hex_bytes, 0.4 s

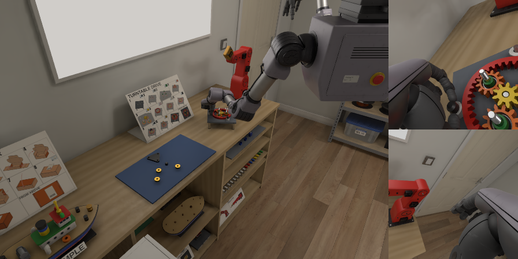R 519 247 1527, 0 100 0, -1 0 100, 96, tips 15 -12 123, 26 105 124, 5 106 125, -16 106 122, -40 102 103. L 101 822 1461, -2 100 6, 29 6 -96, 9, tips 14 -29 107, 22 -61 109, 5 -45 63, -12 -43 56, -28 -40 51. Base. Camera 891, 0 54 84, 100 0 0

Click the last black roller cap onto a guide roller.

8008008008008008000008008008008008008008008008008008008008008008008007FB76C800800800E087FF7E87FC7FC80380D80080287280381686280380B83F800800800
